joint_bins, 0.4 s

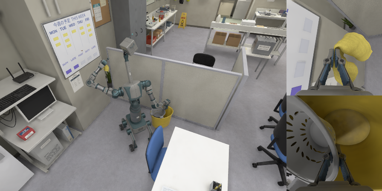R joints -15 3 66 84 -141 93 -72, -14 -492 336, -1 34 -94, -1 -94 -34, 6. L joints 134 49 -66 110 70 -91 -7, 591 220 1129, 86 -6 -50, -47 -46 -75, 2. Torso joints 123. Base. Camera -1387 572 2197, 67 -34 -66, -46 -89 -1

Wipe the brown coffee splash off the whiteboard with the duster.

128 127 128 130 128 128 128 1 127 130 128 128 128 129 127 0 128 156 72 87
